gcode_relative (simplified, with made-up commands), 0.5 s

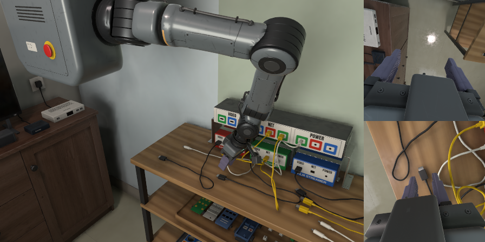R 295 -367 73, 5 40 -91, 99 -13 0, 32. L 360 370 359, 0 0 -100, 0 -100 0, 94. Base. Camera -471 -782 704, 69 55 -46, 60 -80 -5

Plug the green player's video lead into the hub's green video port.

T1 G91 G1 X-2.1 Y4.5 Z-23.0 A0.3 B-0.2 C3.1 S31.8
